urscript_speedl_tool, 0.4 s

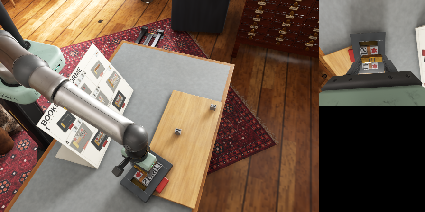R -87 837 343, 0 100 0, -83 0 56, 63. Base. Camera 927, -2 80 59, 100 3 0

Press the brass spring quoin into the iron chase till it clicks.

speedl(in_tool([0.097, -0.020, 0.032, 0.01, 0.01, 0.07]), a=5)
rq_move(129)
set_base([0.000, 0.000, 0.000])
